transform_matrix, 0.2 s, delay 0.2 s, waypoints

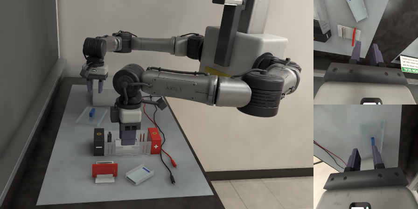R 557 -254 163, 0 1 -100, 82 -57 0, 32. L 630 165 176, -1 1 -100, 33 94 0, 26. Base. Camera 958 737 573, -54 -74 -40, -83 55 10
right matrix: 0.569 0.822 0.003 0.557 0.822 -0.569 0.006 -0.254 0.007 -0.001 -1.000 0.163; gripper: 0.032
left matrix: -0.945 0.328 -0.006 0.630 0.328 0.945 0.006 0.165 0.008 0.003 -1.000 0.176; gripper: 0.026
base: 0.000 0.000 0.000

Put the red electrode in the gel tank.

right matrix: 0.609 0.793 0.001 0.549 0.793 -0.609 0.004 -0.311 0.004 -0.001 -1.000 0.152
left matrix: -0.942 0.336 -0.002 0.666 0.336 0.942 0.003 0.104 0.003 0.002 -1.000 0.102
